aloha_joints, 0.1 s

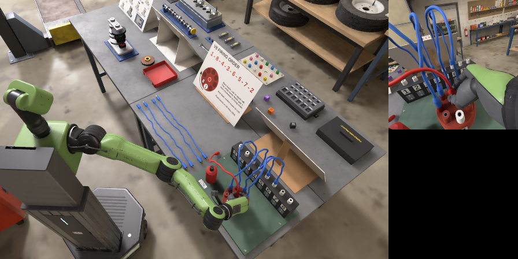R joints 151 110 52 -102 -27, -75 -778 970, 69 0 -72, 2 -100 2, 0, tips 16 39 123, 16 64 125, 7 45 63, -10 43 55. Torso joints 599. Base. Camera -560 -612 2113, 58 2 -81, 4 -100 0
[2.632, 1.917, 0.905, -1.785, -0.470, 0.00, 0.016, 0.039, 0.123, 0.016, 0.064, 0.125, 0.007, 0.045, 0.063, -0.010, 0.043, 0.055, 0.599, 0.000, 0.000, 0.000]

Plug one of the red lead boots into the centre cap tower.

[2.629, 1.935, 0.878, -1.774, -0.476, 0.00, 0.021, 0.075, 0.102, 0.024, 0.022, 0.102, 0.006, 0.045, 0.063, -0.010, 0.043, 0.055, 0.599, 0.000, 0.000, 0.000]
